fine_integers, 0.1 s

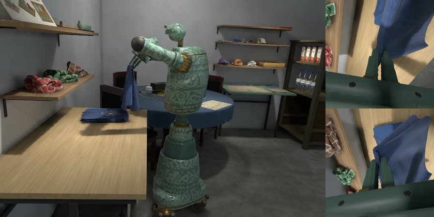R 417 -171 1216, 61 11 -79, -78 -13 -62, 7. L 382 56 1217, 61 10 -79, -77 -14 -62, 7. Base. Camera 249 1855 1397, -5 -96 -26, -100 4 5
41687,-17060,121607,-19621,16599,-5662,714,38214,5625,121729,-19703,16577,-5828,723,0,0,0

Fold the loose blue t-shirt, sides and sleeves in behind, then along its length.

41697,-17027,121622,-19605,16610,-5666,552,38201,5585,121778,-19688,16581,-5831,501,1,0,0
